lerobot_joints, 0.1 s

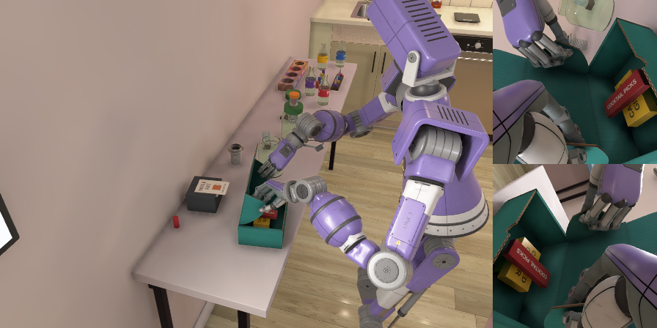R joints 39 32 -40 120 30 -64 -32, 470 -60 154, 57 -13 -81, 27 96 3, 0, tips 17 42 122, 21 55 123, 4 58 124, -12 60 121. L joints 27 39 -30 125 28 -56 -34, 465 120 152, 63 17 -76, -35 93 -8, 0, tips 16 -41 122, 20 -54 124, 4 -58 125, -12 -62 121. Torso joints 510. Base. Camera 309 1124 1023, 16 -81 -57, -98 -18 -2
{"right_j1.pos": 38.6, "right_j2.pos": 32.5, "right_j3.pos": -39.8, "right_j4.pos": 120.2, "right_j5.pos": 30.3, "right_j6.pos": -63.6, "right_j7.pos": -32.4, "right_grip.pos": 0, "right_thumb_x.pos": 17.0, "right_thumb_y.pos": 42.4, "right_thumb_z.pos": 121.8, "right_index_x.pos": 21.2, "right_index_y.pos": 55.3, "right_index_z.pos": 123.5, "right_middle_x.pos": 4.3, "right_middle_y.pos": 58.2, "right_middle_z.pos": 123.9, "right_ring_x.pos": -12.1, "right_ring_y.pos": 60.1, "right_ring_z.pos": 120.8, "left_j1.pos": 26.7, "left_j2.pos": 38.5, "left_j3.pos": -29.7, "left_j4.pos": 124.9, "left_j5.pos": 27.6, "left_j6.pos": -55.6, "left_j7.pos": -34.1, "left_grip.pos": 0, "left_thumb_x.pos": 15.9, "left_thumb_y.pos": -41.5, "left_thumb_z.pos": 121.6, "left_index_x.pos": 20.0, "left_index_y.pos": -54.1, "left_index_z.pos": 124.0, "left_middle_x.pos": 3.7, "left_middle_y.pos": -58.2, "left_middle_z.pos": 124.8, "left_ring_x.pos": -12.5, "left_ring_y.pos": -61.7, "left_ring_z.pos": 120.5, "t1.pos": 510.2, "forward.pos": 0.0, "left.pos": 0.0, "turn_left.pos": 0.0}

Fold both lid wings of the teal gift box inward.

{"right_j1.pos": 30.9, "right_j2.pos": 29.5, "right_j3.pos": -40.3, "right_j4.pos": 123.4, "right_j5.pos": 12.4, "right_j6.pos": -59.9, "right_j7.pos": -26.4, "right_grip.pos": 0, "right_thumb_x.pos": 16.9, "right_thumb_y.pos": 56.0, "right_thumb_z.pos": 115.9, "right_index_x.pos": 20.6, "right_index_y.pos": 48.2, "right_index_z.pos": 120.5, "right_middle_x.pos": 4.3, "right_middle_y.pos": 55.2, "right_middle_z.pos": 122.9, "right_ring_x.pos": -12.1, "right_ring_y.pos": 60.2, "right_ring_z.pos": 121.9, "left_j1.pos": 16.0, "left_j2.pos": 34.2, "left_j3.pos": -28.3, "left_j4.pos": 126.2, "left_j5.pos": 9.8, "left_j6.pos": -46.3, "left_j7.pos": -31.4, "left_grip.pos": 0, "left_thumb_x.pos": 17.0, "left_thumb_y.pos": -54.2, "left_thumb_z.pos": 116.5, "left_index_x.pos": 19.8, "left_index_y.pos": -46.0, "left_index_z.pos": 120.8, "left_middle_x.pos": 4.1, "left_middle_y.pos": -53.7, "left_middle_z.pos": 122.8, "left_ring_x.pos": -12.5, "left_ring_y.pos": -61.2, "left_ring_z.pos": 120.4, "t1.pos": 510.1, "forward.pos": -0.1, "left.pos": -0.2, "turn_left.pos": 0.0}
